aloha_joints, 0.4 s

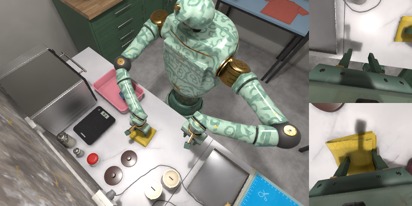R joints 84 0 -103 70 103 -87 83, 492 36 24, 3 -1 -100, 26 -97 1, 65. L joints 116 70 -113 134 117 -96 95, 367 286 181, 1 0 -100, 5 -100 0, 49. Torso joints 284. Base. Camera 683 367 1026, -33 -36 -87, -74 68 0
[2.020, 1.218, -1.979, 2.333, 2.045, -1.677, 1.659, 0.44, 1.462, 0.007, -1.789, 1.215, 1.793, -1.515, 1.453, 0.59, 0.284, 0.000, 0.000, 0.000]

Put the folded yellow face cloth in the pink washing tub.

[2.021, 1.217, -1.979, 2.331, 2.047, -1.677, 1.658, 0.44, 1.456, 0.009, -1.789, 1.213, 1.787, -1.507, 1.446, 0.47, 0.284, 0.000, 0.000, 0.000]
